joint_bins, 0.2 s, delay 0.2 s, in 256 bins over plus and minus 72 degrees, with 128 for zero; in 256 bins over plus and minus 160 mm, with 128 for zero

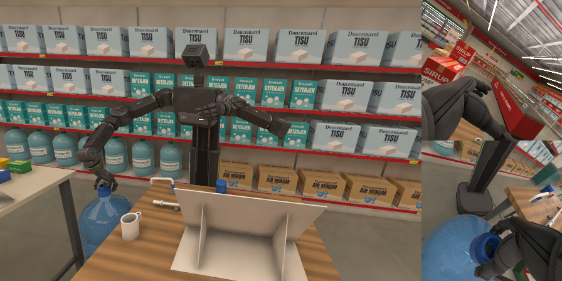R joints 70 33 -102 46 114 -73 -124, 546 -290 16, 17 -20 -97, -62 74 -26, 65, tips 13 0 104, 20 77 105, 6 78 105, -8 34 56, -18 33 50. L joints 16 70 -5 144 29 -43 130, 473 183 451, 51 -84 -17, -86 -49 -13, 81, tips 13 10 103, 18 -89 104, 3 -89 105, -11 -90 102, -24 -88 86. Torso joints 785. Base. Camera 1191 487 574, -90 -31 -30, -34 94 5

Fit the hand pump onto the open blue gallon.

128 128 128 128 128 128 128 135 128 126 128 128 129 128 128 124 128 128 128 128 128 128 128 128 128 128 128 128 128 128 255 128 128 128 128 128 128 128 128 128 128 128 128 128 128 128 128 128 128 128
